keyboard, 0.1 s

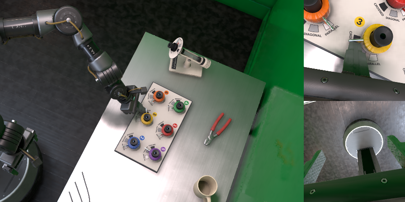R -293 1195 280, 0 100 0, -39 0 -92, 110. L 102 1482 558, 56 82 -11, -20 0 -98, 0. Camera 1521, 9 92 37, 100 -10 0

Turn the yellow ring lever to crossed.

L> w1
